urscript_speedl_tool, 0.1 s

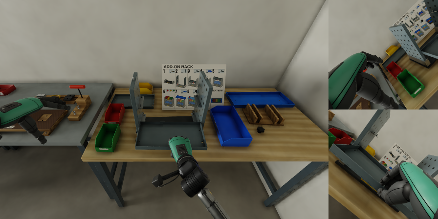R 35 514 366, -8 84 53, -19 -54 82, 0, tips 15 42 123, 21 55 125, 3 52 125, -13 51 121, -28 51 110. L -344 320 322, 11 93 36, -29 38 -88, 96, tips 15 12 123, 21 -106 124, 4 -106 125, -13 -107 122, -28 -104 102. Base. Head 0 38. Camera 633, 0 64 77, 100 0 0

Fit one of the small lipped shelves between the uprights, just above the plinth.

speedl(in_tool([-0.008, 0.008, 0.010, 0.00, 0.00, 0.00]), a=5) # right
rq_move(255) # right
set_thumb([0.000, 0.000, 0.000]) # right
set_index([0.000, 0.000, 0.000]) # right
set_middle([0.000, 0.000, 0.000]) # right
set_ring([0.000, 0.000, 0.000]) # right
set_little([0.000, 0.000, 0.000]) # right
speedl(in_tool([0.000, 0.000, 0.000, 0.00, 0.00, 0.00]), a=5) # left
rq_move(0) # left
set_thumb([0.000, 0.000, 0.000]) # left
set_index([0.000, 0.000, 0.000]) # left
set_middle([0.000, 0.000, 0.000]) # left
set_ring([0.000, 0.000, 0.000]) # left
set_little([0.000, 0.000, 0.000]) # left
set_base([0.000, 0.000, 0.00])
set_head([0.00, 0.00])
